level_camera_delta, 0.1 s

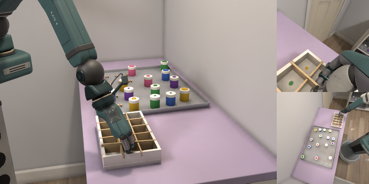R -36 465 757, 21 93 30, 38 20 -90, 1, tips 18 29 126, 20 46 120, 5 44 114. Base. Camera 504, -1 37 93, 100 2 0

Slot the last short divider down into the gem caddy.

R500500500500500500502t500497499i500499500m500501500 B500500500
